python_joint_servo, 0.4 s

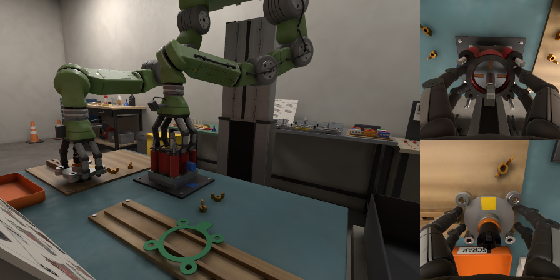R joints 1 22 28 37 147 104 56, 597 -210 40, 0 0 -100, 1 100 0, 96, tips 19 -56 146, 18 56 146, -18 56 147, -18 -56 147. L joints -29 -23 75 46 138 122 -103, 428 2 114, 0 0 -100, -1 -100 0, 82, tips 19 50 146, 18 -48 146, -18 -48 146, -18 49 146. Torso joints 841. Base. Camera 889 427 263, -82 -53 -20, -55 84 3
right.servo_j([0.023, 0.376, 0.489, 0.640, 2.571, 1.818, 0.984])
right.gripper.move(0.096)
right.move_thumb(0.019, -0.056, 0.146)
right.move_index(0.018, 0.056, 0.146)
right.move_middle(-0.018, 0.056, 0.147)
right.move_ring(-0.018, -0.056, 0.147)
left.servo_j([-0.515, -0.394, 1.303, 0.810, 2.407, 2.130, -1.799])
left.gripper.move(0.082)
left.move_thumb(0.019, 0.050, 0.146)
left.move_index(0.018, -0.048, 0.146)
left.move_middle(-0.018, -0.048, 0.146)
left.move_ring(-0.018, 0.049, 0.146)
torso.move(0.841)
base.move(0.000, 0.000, 0.000)

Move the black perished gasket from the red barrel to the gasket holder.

right.gripper.move(0.097)
right.move_thumb(0.019, -0.057, 0.146)
right.move_index(0.018, 0.057, 0.146)
right.move_middle(-0.018, 0.057, 0.147)
right.move_ring(-0.018, -0.056, 0.146)
left.servo_j([-0.513, -0.404, 1.334, 0.810, 2.387, 2.163, -1.820])
left.gripper.move(0.067)
left.move_thumb(0.019, 0.047, 0.146)
left.move_index(0.018, -0.043, 0.146)
left.move_middle(-0.018, -0.043, 0.146)
left.move_ring(-0.018, 0.042, 0.146)
